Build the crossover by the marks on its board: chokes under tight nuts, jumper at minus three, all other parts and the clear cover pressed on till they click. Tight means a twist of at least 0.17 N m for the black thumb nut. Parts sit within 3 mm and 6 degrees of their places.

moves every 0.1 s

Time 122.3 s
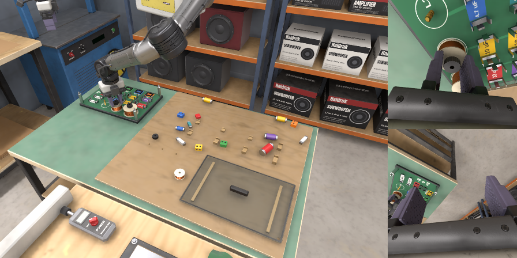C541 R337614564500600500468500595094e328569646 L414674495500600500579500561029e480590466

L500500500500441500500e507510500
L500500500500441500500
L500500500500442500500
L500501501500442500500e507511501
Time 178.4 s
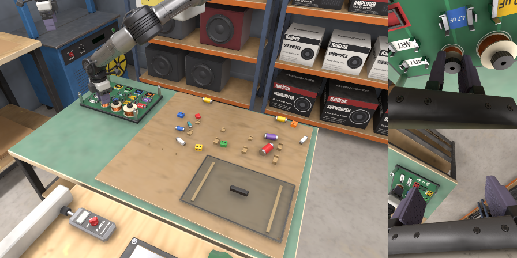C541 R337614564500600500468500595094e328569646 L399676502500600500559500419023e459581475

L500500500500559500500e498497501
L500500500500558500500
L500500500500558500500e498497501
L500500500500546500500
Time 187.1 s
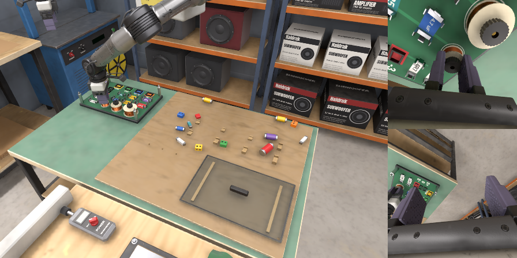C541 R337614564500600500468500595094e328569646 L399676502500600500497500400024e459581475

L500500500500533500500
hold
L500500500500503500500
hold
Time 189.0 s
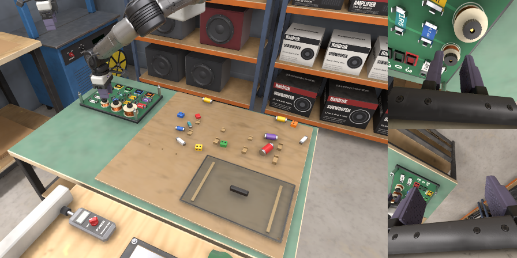C541 R337614564500600500468500595094e328570646 L404668501500600500485500401029e463572471

L526494495500462500500
L526495496500462500500e524502487
L526498496500462500500e529511486
L527499496501461500500e529510487
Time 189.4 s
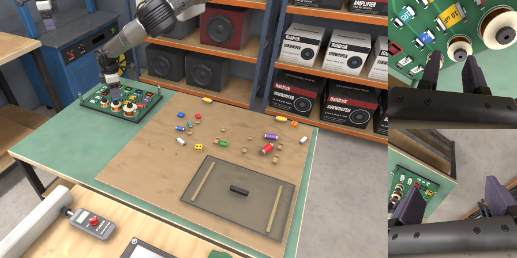C541 R337614564500600500468500595094e328569646 L416665499499600499543500410036e474572466

L527500495501461500500
L526499495500462499500
L526500495500462499500
L526500496500461500500
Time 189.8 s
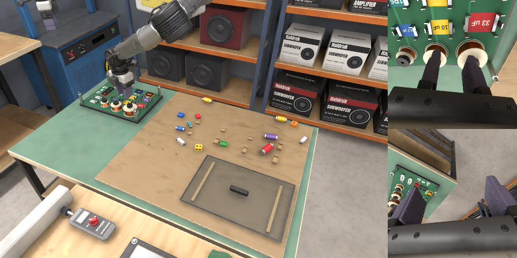C541 R337614564500600500468500595094e328570646 L426665498500600500584500446036e485574461

L527501496500461500500
L527500496500461500500e528503493
L526500495500462500500
L526500495500462500500
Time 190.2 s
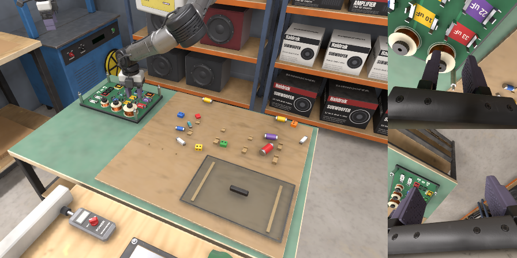C541 R337614564500600500468500595094e328570646 L437665496500600500600500498036e497576459

L527501495500462499500
L527501496500461500500
L527500496500461500500
L526500496500462500500e533505499
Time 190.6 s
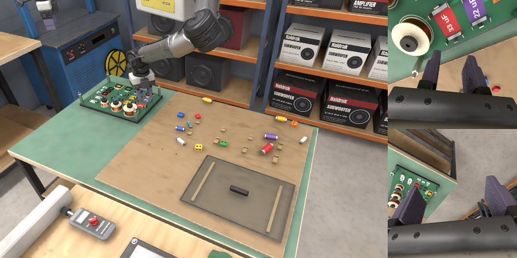C541 R337614564500600500468500595094e328570646 L448665494500600500586500550036e511580458

L526500495500462500500e532505501
L526500495500462500500e533505502
L527501495501461500500e534506504
L527500496501461500500
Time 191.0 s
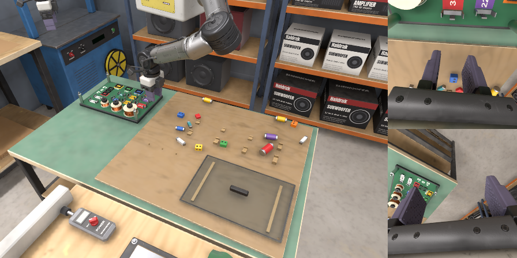C541 R337614564500600500468500595094e328570646 L459665492500600500548500588036e524582459

L526500495500462500500
L526500496500462500500
L526500496500462500500
L527500496500462500500
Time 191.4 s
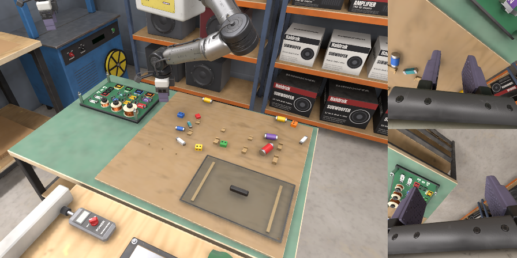C541 R337614564500600500468500595094e328569646 L470665491500600500495500600036e539584462

L527501495500462499500e531498509
L527501495500462500500
L526501495500462500500
L527502496500461500500
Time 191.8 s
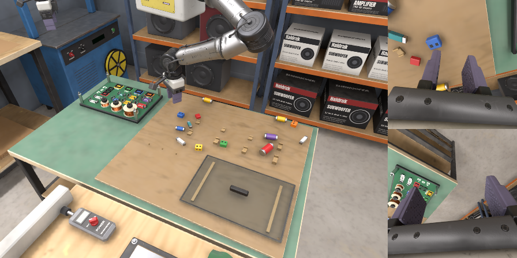C541 R337614564500600500468500595094e328570646 L481665489500600500444500583036e552584467

L526503496500461500500
L526504495500462500500
L526505495500462500500
L525507496500462500500
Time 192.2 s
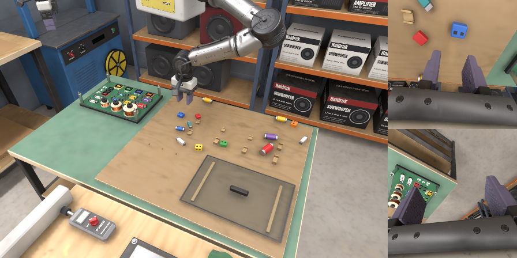C541 R337614564500600500468500595094e328570646 L492667487500600500409500541036e564584473

L524510496500462500500
L522513496500462500500e514497510
L517515497500465500500
L511516498500470500500
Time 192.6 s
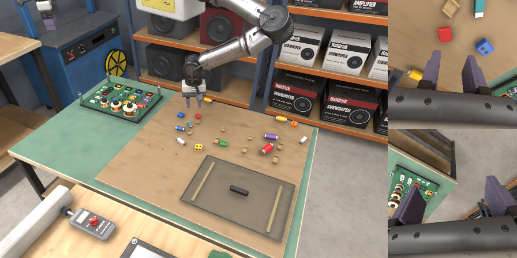C541 R337614564500600500468500595094e328570646 L501672486500600500401500489036e570583478

L507515499500477500500
L503511500500483500500
L501506500500491500500
hold
